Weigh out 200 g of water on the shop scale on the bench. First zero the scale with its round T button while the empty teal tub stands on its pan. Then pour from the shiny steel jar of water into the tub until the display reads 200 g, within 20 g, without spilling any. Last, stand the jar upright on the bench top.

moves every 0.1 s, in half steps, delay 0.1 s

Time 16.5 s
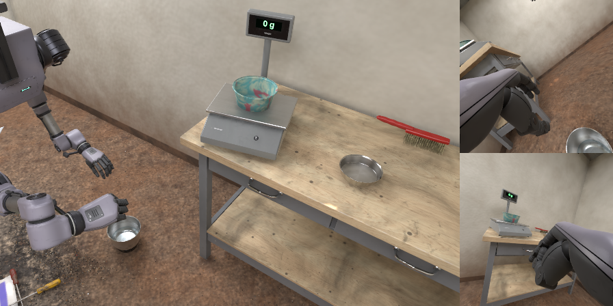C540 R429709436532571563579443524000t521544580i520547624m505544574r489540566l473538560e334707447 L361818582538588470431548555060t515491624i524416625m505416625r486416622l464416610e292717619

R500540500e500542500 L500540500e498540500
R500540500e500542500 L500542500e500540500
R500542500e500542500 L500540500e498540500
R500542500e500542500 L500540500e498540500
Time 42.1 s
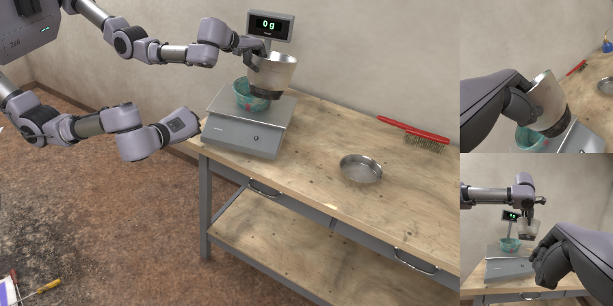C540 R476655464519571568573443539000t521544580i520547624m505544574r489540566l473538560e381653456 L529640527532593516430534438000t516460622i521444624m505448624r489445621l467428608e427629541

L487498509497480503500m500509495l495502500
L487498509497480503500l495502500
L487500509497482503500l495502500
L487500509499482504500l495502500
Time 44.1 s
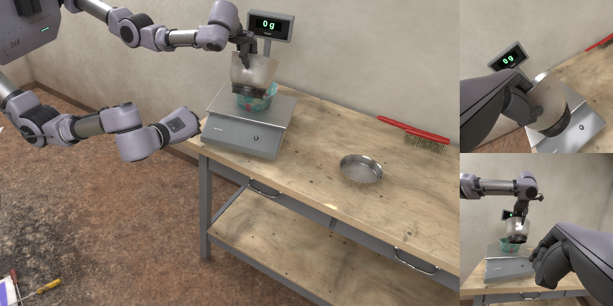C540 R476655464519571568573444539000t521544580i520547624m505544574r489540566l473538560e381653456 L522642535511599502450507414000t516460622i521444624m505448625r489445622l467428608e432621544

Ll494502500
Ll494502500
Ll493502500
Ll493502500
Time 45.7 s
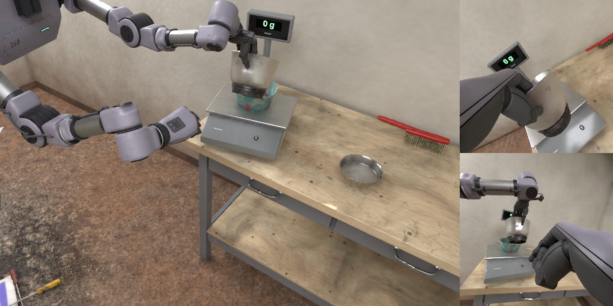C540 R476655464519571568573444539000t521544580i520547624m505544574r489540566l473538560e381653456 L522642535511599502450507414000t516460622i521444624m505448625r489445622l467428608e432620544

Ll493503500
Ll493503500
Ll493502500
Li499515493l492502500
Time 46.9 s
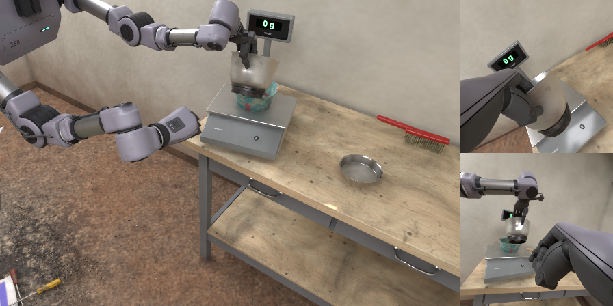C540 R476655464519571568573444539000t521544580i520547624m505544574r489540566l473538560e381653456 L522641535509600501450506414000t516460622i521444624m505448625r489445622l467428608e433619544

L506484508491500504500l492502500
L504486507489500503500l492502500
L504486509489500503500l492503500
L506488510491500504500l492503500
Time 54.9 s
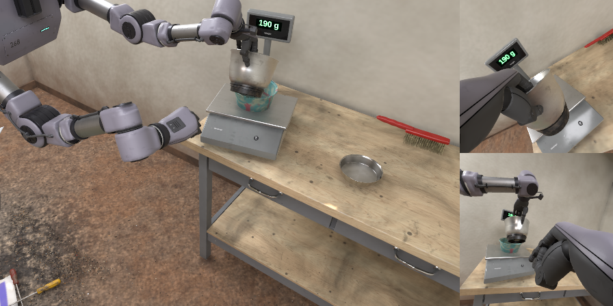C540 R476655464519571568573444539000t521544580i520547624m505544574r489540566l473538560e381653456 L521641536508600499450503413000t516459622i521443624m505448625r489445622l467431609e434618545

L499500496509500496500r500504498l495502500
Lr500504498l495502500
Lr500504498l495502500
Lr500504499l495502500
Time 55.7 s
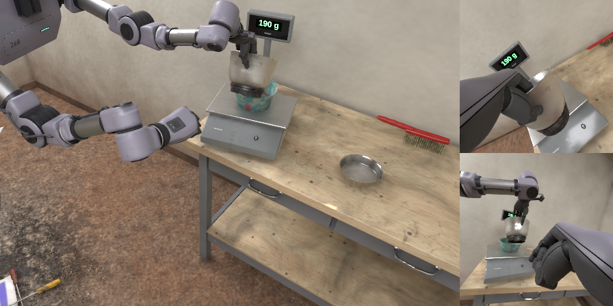C540 R476655464519571568573444539000t521544580i520547624m505544574r489540566l473538560e381653456 L521642535509600503450507413000t516459622i521443624m505448625r489445622l467431609e433618544

Lr500505498l494502500
L502496500l494502500
Lr500504498l494502500
Ll494502500
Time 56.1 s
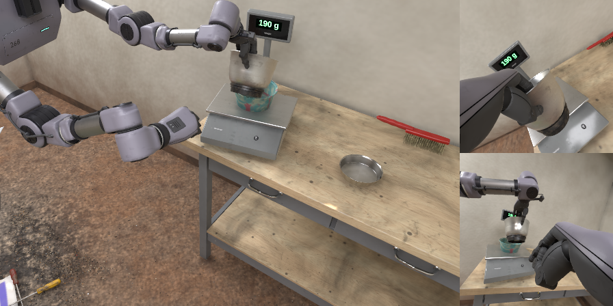C540 R476655464519571568573444539000t521544580i520547624m505544574r489540566l473538560e381653456 L521642535509600503450507413000t516459622i521443624m505448625r489445622l467430609e433619544

Lr500504498l494502500
Lr500504498l494502500
Ll494502500
Ll494502500
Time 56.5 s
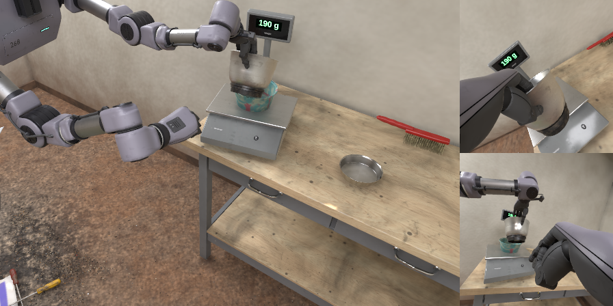C540 R476655464519571568573444539000t521544580i520547624m505544574r489540566l473538560e381653456 L521642535509600503450507413000t516459622i521443624m505448625r489445622l467430609e433618544

Lr500504499l494502500
Lr500504499l494502500
L500494498505500497500l494502500
L500496492507502496500l494502500
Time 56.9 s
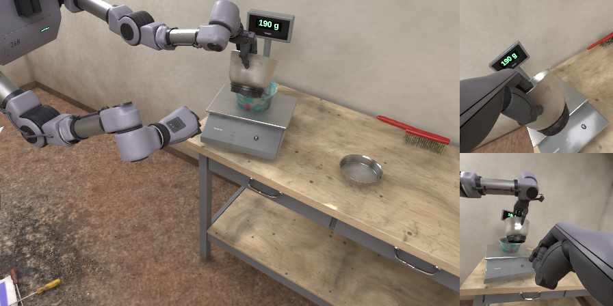C540 R476654464519571568573444539000t521544580i520547624m505544574r489540566l473538560e381653456 L521642535509600503450507413000t516459622i521443624m505448625r489445622l467430609e433618544

L498500485512504495500m500509495r500505498l494502500
L497504479517506492500r500505498l494502500
L499502479521508489500r500505498l494502500
L511492488519516488500r500504498l494502500
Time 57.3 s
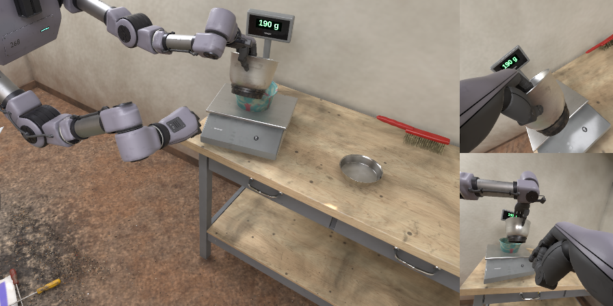C540 R476655464519571568573444539000t521544580i520547624m505544574r489540566l473538560e381653456 L521643532514598511448517416000t516459622i521443624m505448625r489445622l467430609e431620542

L523482498516524487500r500504498l494502500
L528478503514530487500l494502500
L525480506514530487500r500504498l494502500
L522482510513530489500r500504498l494502500
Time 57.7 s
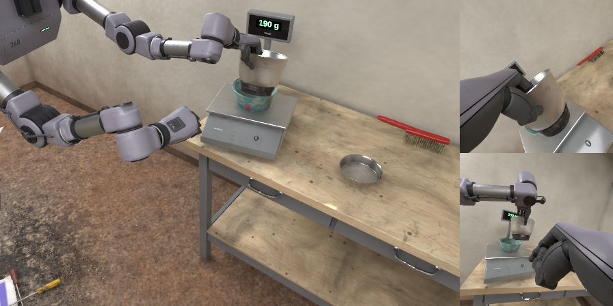C540 R476654464519571568573443539000t521544580i520547624m505544574r489540566l473538560e381653456 L526640532524595517436529429000t516459622i521443624m505448625r489445622l467430608e429625542

L521484514515530489500r500504499l494502500
L520486518516530487500r500504499l494502500
L517490521516530487500r500504498l494502500
L516494525515530489500r500505498l494502500
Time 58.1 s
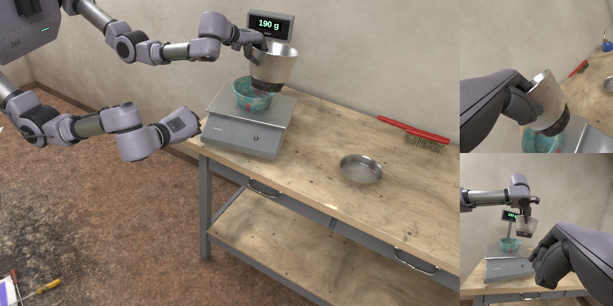C540 R476654464519571568573444539000t521544580i520547624m505544574r489540566l473538560e381653456 L530638535535592519424539448000t516459622i521443624m505448625r489445622l467430608e427634544

L516498527513530489500r500504498l494502500
L515502529511530488500l494502500
L515506531511530488500l494502500
L513510530509532490500r500504498l493502500
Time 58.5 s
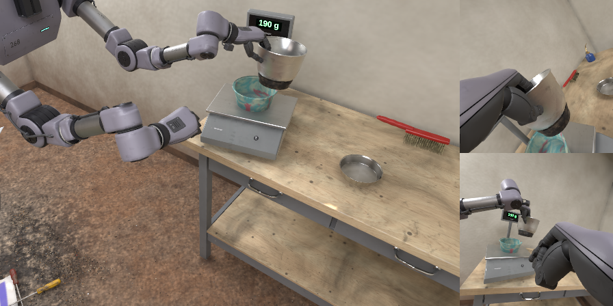C540 R476654464519571568573444539000t521544580i520547624m505544574r489540566l473538560e381653456 L534639541544588517417547470000t516459622i521443624m505448625r489445622l467430608e425645550

L513512530507532489500r500504499l493502500
L512512528505532489500r500504499l493502500
L512512526502532490500r500504498l493502500
L511514521500534492500r500505498l493502500
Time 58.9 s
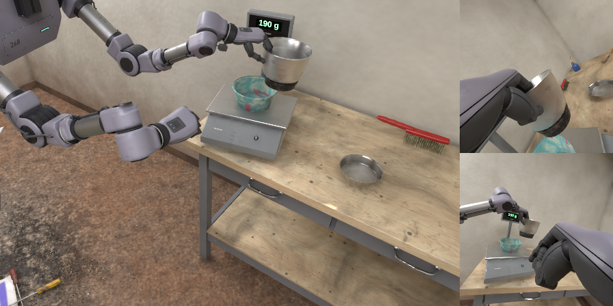C540 R476655464519571568573444539000t521544580i520547624m505544574r489540566l473538560e381653456 L537642547552585509415552492000t516460622i521444624m505448625r489445622l467429608e424654559

L512512519500532492500r500505498l493502500
L514510516500532492500r500504498l493502500
L517508515500532494500r500504498l494502500
L517502515499528496500r500504498l494502500
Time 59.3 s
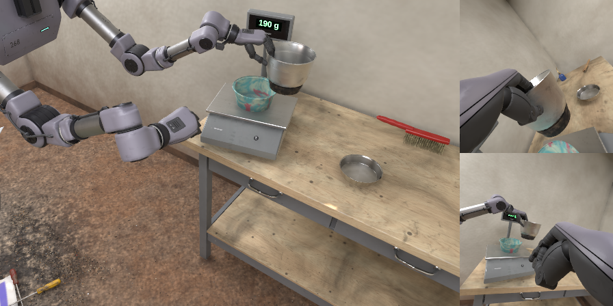C540 R476655464519571568573444539000t521544580i520547624m505544574r489540566l473538560e381653456 L540646550555584495417555513000t516460622i521444624m505448625r489445622l467429608e424659569

L514496512501520496500r500504498l494502500
L509494506r500504498l494502500
L503494503501502496500r500504498l494502500
L500494500499500496500i499516493r500504498l494503500
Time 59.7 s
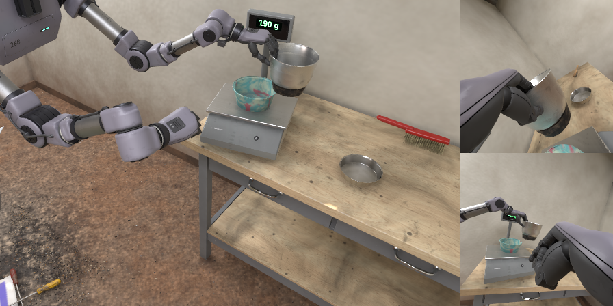C540 R476655464519571568573443539000t521544580i520547624m505544574r489540566l473538560e381653456 L542647552554584489420555523000t516460622i521444624m505448625r489445622l467429608e427658576

L500494500r500504499l494503500
L502496500500500494500r500504499l494502500 B500501498
L502496500500500494500r500504498l494502500 B504504489
Lm500508496r500504498l494502500 B512509472
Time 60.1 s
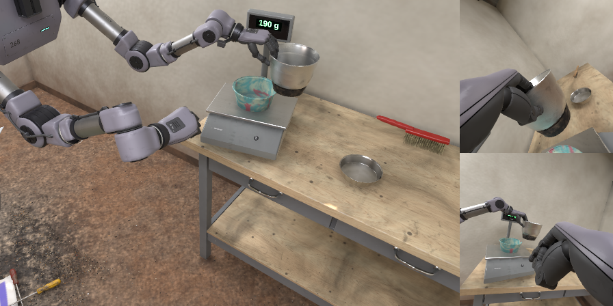C540 R476655463519571568573444539000t521544580i520547624m505544574r489540566l473538560e381653456 L542647551554583488420555524000t516460622i521443624m505448625r489445622l467429608e427658576

Lr500504498l494502500 B519514455
Lr500503499l494502500 B524519442
L502492498r500503499l494502500 B525520439
Lr500504498l494502500 B525519439
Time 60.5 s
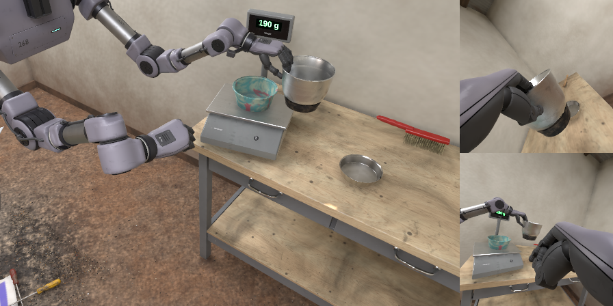C540 R474654446528571564578443528000t521544580i520547624m505544574r489540566l473538560e379653453 L551647524552583481424556534000t516460622i521443624m505448625r489445622l467429608e438658567

Lr500504498l494502500 B520516450
Lr500504498l494503500 B514512464
Lr500504498l494503500 B505505484
Lr500504498l494503500
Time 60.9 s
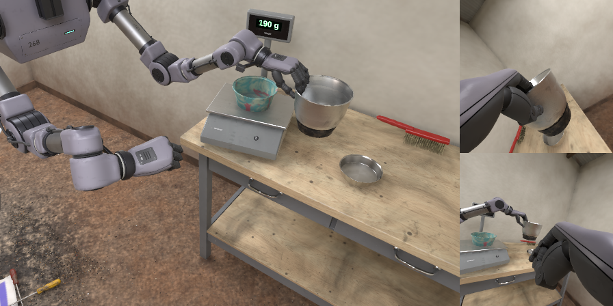C540 R469654431537571560581443517000t521544580i520547624m505544574r489540566l473538560e376653450 L557646497549583474430556544000t516460622i521444624m505448625r489445622l467428608e452658553

Lr500504498l494503500
Lm500508495r500504499l494503500
Lr500503499l494503500
L502494500498500496500r500504499l494503500
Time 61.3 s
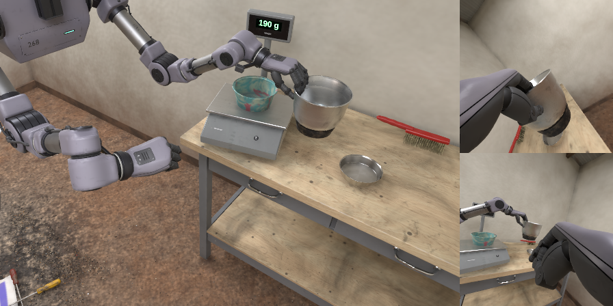C540 R468654431537571560581443517000t521544580i520547624m505544574r489540566l473538560e375653449 L556647498549583474430556544000t516460622i521444624m505448625r489445622l467429608e452658553

Lr500504498l494503500
Lr500504498l494503500
L500494500r500504498l494503500
Lr500504498l494503500
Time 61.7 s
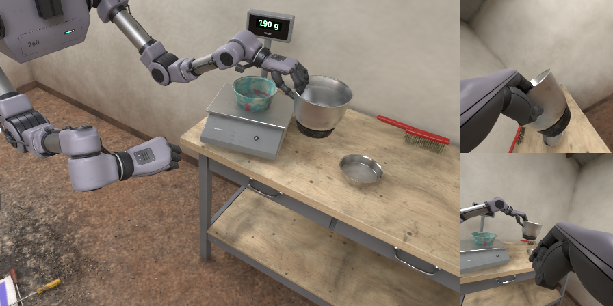C540 R468655431537571560581444517000t521544580i520547624m505544574r489540566l473538560e375653449 L556647498549583474430556544000t516460622i521444624m505448625r489445622l467429608e452658553

Lr500504499l494503500
Lr500504499l494502500
Lr500504498l494502500
Lr500505498l494503500
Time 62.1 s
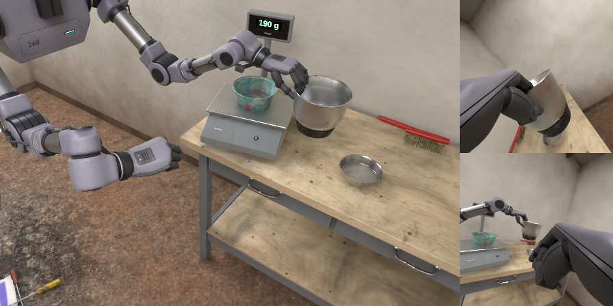C540 R468655431537571560581444517000t521544580i520547624m505544574r489540566l473538560e375653449 L556647498549583474430556544000t516460622i521444624m505448625r489445622l467429608e452659553

Lr500504498l494503500
Lr500504498l494503500
Lr500504498l494503500
Lr500504498l494502500
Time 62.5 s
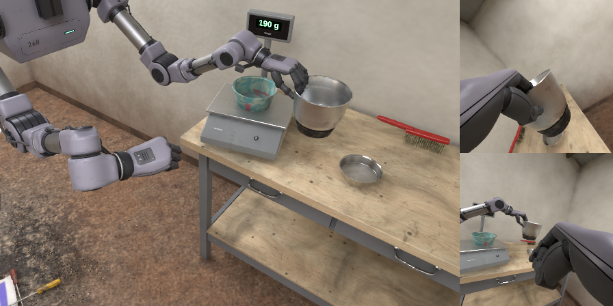C540 R468655431537571560581444517000t521544580i520547624m505544574r489540566l473538560e375653449 L556647498549583474430556544000t516460622i521444624m505448625r489445622l467429608e452658553

Lr500504498l494502500
Lr500504499l494502500
Lr500504499l494503500
Lr500504498l494503500
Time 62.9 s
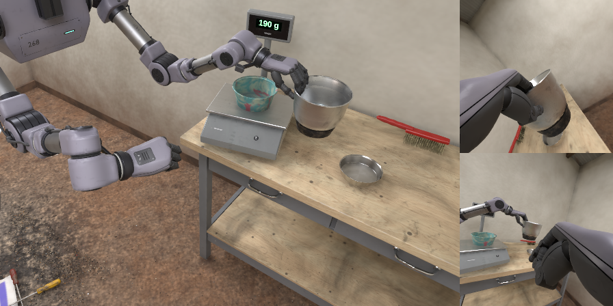C540 R468655431537571560581444517000t521544580i520547624m505544574r489540566l473538560e375653449 L556647498549583474430556544000t516460622i521444624m505448625r489445622l467429608e452658553

Lr500505498l494503500
L506508502r500504498l494503500
L512534506r500504498l494503500
L518562509r500504498l494503500
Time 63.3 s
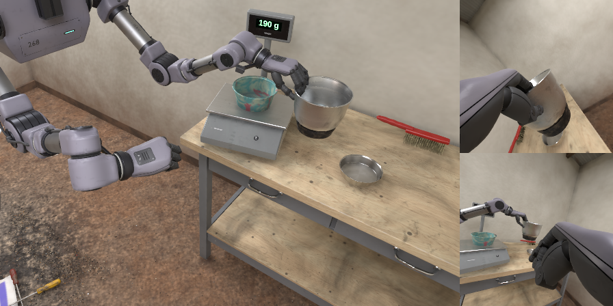C540 R468654431537571560581444517000t521544580i520547624m505544574r489540566l473538560e375653449 L557649498549583474430556544000t516460622i521444624m505448625r489445622l467429608e452659553

L524582511498502498500r500504498l494502500
L526592511r500504499l494502500
L526596513r500504499l494502500
L518594509r500504498l494503500
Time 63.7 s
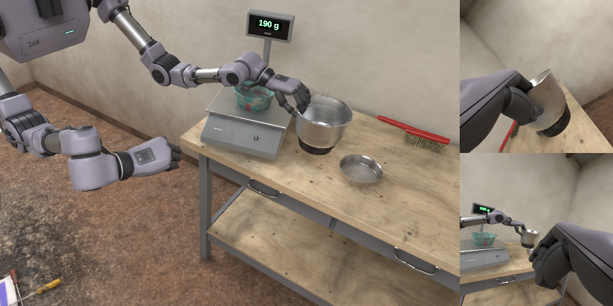C540 R469654431537571560581443517000t521544580i520547624m505544574r489540566l473538560e375653449 L562668500548583473430555545000t516460622i521444624m505448625r489445622l467429608e451661557

L508592504r500505498l494503500
L502594500r500504498l494503500
L500594498r500504498l494502500
L500576500t502473486r500504498l494502500
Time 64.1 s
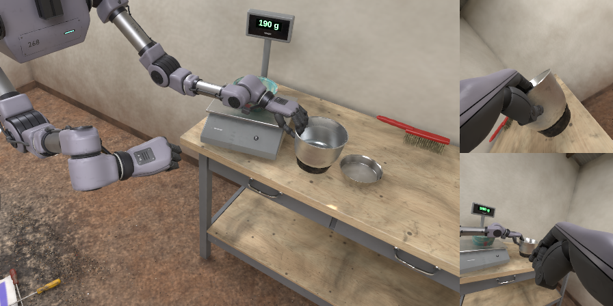C540 R468655431537571560581444517000t521544580i520547624m505544574r489540566l473538560e375653450 L563689501548583473430555545000t516460622i521444624m505448625r489445622l467429608e450663558

L502550500m500508496r500504498l494502500
L504530500r500504498l494503500
L502520500500500498500r499504499l494503500
L502512500502500500500r499504499l494503500
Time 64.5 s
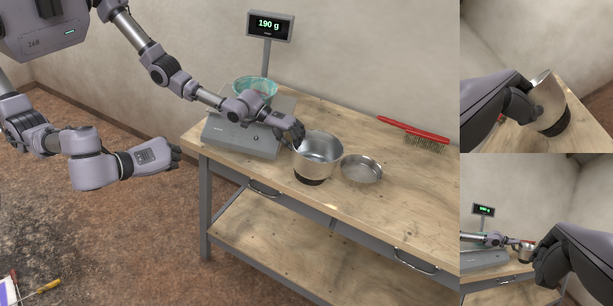C540 R468655431537571560581444517000t521544580i520547624m505544574r489540566l473538560e375653450 L563701501548583473430555545000t516460622i521444624m505448625r489445622l467429608e450662557

L502508500502500500500r500504498l494503500
L502504500r500505498l494502500
Lm500508495r500505498l494502500
Lr500504498l494502501
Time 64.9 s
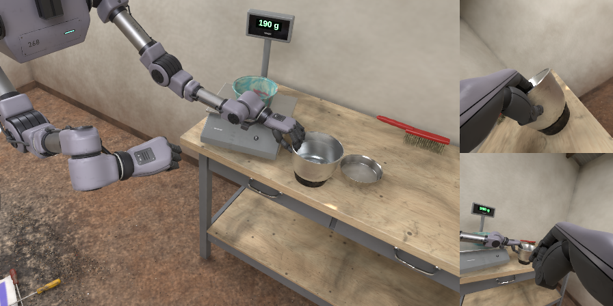C540 R469654431537571560581443517000t521544580i520547624m505544574r489540566l473538560e375653450 L563703501547584474429554545000t516459622i521444624m505448625r489445622l467430608e451661556

Lr500504498l494502501
Lr500504498l494502500
L502504500502500502500t501486494i500508497m500504498r500502499l497501500
Lt500501500i500501500m500501500r500500501
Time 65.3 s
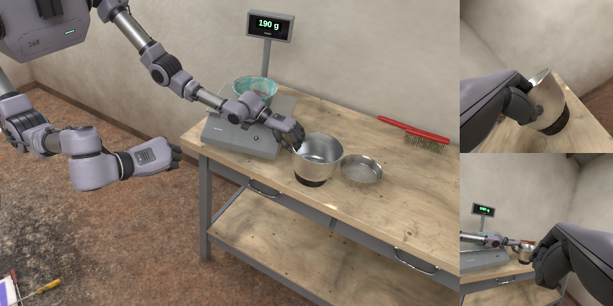C540 R469654431537571560581443517000t521544580i520547624m505544574r489540566l473538560e375653449 L563703501547584474429554545000t516459622i521443624m505448625r489445622l467430608e451661556

Li500499500m500499500r500499500l500499500
L498504502500500500500l500498500
L496504502t499501500i500500499m500499499r500499499
Li500500499r500499500l500498500
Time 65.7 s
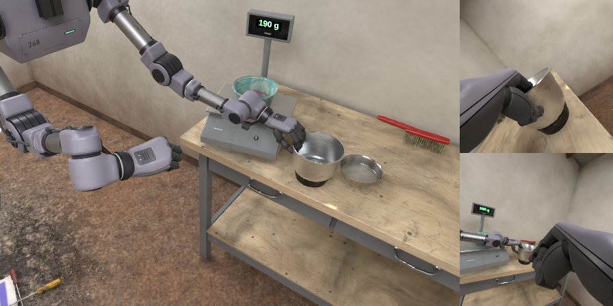C540 R469654431537571560581443517000t521544580i520547624m505544574r489540566l473538560e375653449 L564703501546585474428553546003t517461622i522441624m505445626r488443622l467429608e452660555

Lt499506500i500496499m500495499r500495500l499495500
Lt499512501i501490500m500489499r499488499l498492501
Lt499513502i501485501m500483500r499488499
Li501490502m500489501l499496500
